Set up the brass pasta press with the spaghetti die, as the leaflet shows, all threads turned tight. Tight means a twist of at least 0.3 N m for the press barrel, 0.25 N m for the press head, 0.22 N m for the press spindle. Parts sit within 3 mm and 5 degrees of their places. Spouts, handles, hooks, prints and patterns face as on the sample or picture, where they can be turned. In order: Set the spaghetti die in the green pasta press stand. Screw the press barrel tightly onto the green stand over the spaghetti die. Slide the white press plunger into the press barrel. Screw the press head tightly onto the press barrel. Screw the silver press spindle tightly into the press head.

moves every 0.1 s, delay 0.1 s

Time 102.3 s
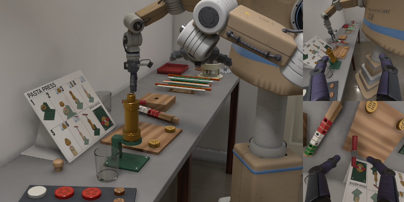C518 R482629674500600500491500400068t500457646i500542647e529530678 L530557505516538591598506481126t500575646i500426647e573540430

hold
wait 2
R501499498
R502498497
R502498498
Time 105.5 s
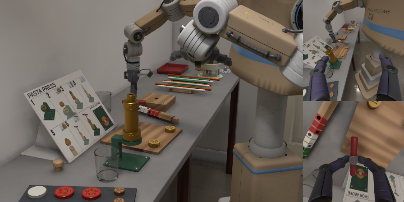C518 R482639673500600500491500400017t500483645i500517646e527537675 L530557505516538591598506481126t500575646i500426647e573540430

R502491499t500520491
R501483500
R501470500
R502457498500499500500
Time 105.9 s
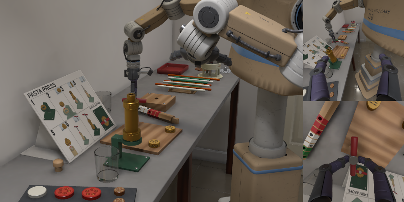C518 R482635673500600500491500400017t500483645i500517646e528533677 L530557505516538591598506481126t500575646i500426647e573540430

R502450489500495500500
R502450477500491500500
R503457463500486500500
R502463452500482500500
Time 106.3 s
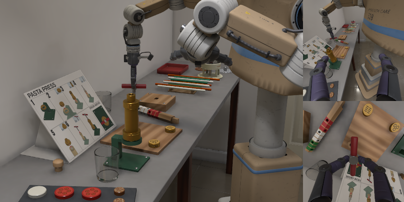C518 R482615667499600500500500400017t500483645i500517646e530523679 L531557505516538591598506481126t500575646i500426647e573540430

R502468448500478499500e484481477
R502470446500475499500e483476472
R503470447500473500500e485474470
R504470448500472500500e486476468
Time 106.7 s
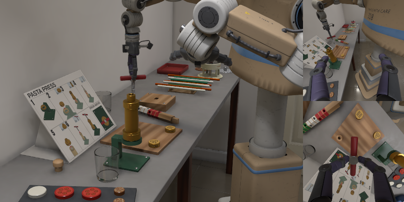C518 R481602644500600500535500406017t500483645i500517646e524513670 L530557505516538591598506481126t500575646i500426647e573540430

R504470448499472499500e487475463
R503470448499472499500e489474460
R502469448500473500500e491477458
R502469448500474500500e494480457
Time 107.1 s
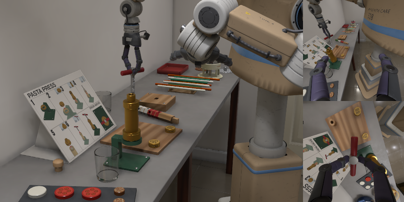C518 R482591624500600500567500426017t500483645i500517646e520504658 L531557505516538591598506481126t500575646i500426647e573540430

R503470448499477500500e498477453
R503471450499481500500e502477452
R503473455500485500500
R502477461500490500500
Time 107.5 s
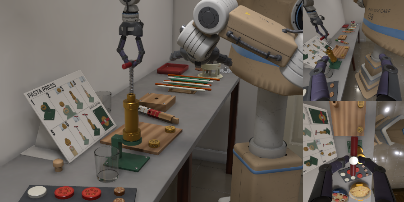C518 R482577598500600500590500457017t500483645i500517646e520492634 L531557505516538591598506481126t500575646i500426647e573540430

R502484470499495500500
R502491478
R501497487
R501501494
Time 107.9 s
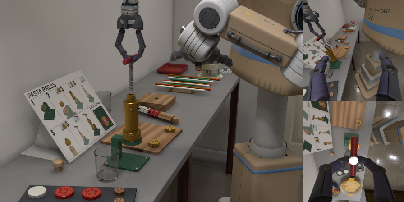C518 R482571585500600500593500463017t500483645i500517646e520491624 L531557504516538591598506481126t500575646i500426647e573540430

R502502499
hold
R502499501
hold
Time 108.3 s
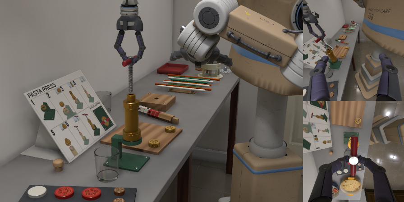C518 R482572584500600500593500463017t500483645i500517646e520492623 L531557504516538591598506481126t500575646i500426647e573540430

R502499502
hold
hold
R502501502
R502503502
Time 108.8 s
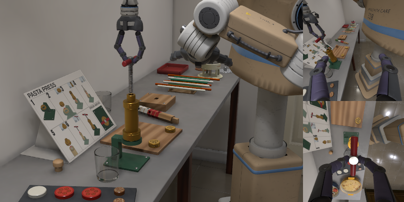C518 R482573584500600500593500463017t500483645i500517646e520492623 L531557504516538591598506481126t500575646i500426647e573540430

R501504502
R501504502
R502504502
R502503502
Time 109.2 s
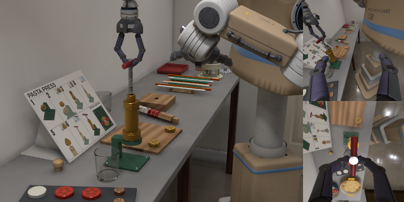C518 R482575584500600500593500463017t500483645i500517646e519494624 L531557504516538591598506481126t500575646i500426647e573540430

R502502501500499500500
R502498501500500500500
hold
hold
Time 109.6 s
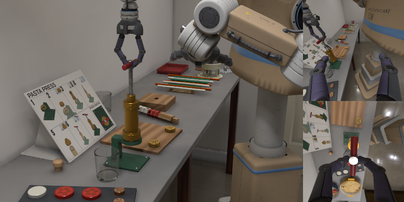C518 R482576584500600500593500463017t500483645i500516646e519494624 L531557504516538591598506481126t500575646i500426647e573540430

hold
hold
hold
R502497500500498500500
R502495500500496500500
